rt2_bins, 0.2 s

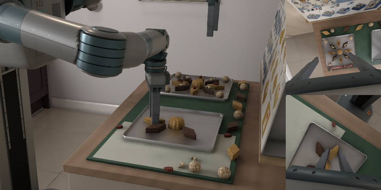R 508 -33 26, 0 0 -100, -40 92 0, 38. L 616 429 243, 0 0 -100, 0 -100 0, 128. Base. Camera 815 -1118 518, -29 90 -34, 95 31 0

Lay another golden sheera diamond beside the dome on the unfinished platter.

0 129 125 146 128 128 129 179 142 132 109 128 128 150 80 128 128 128
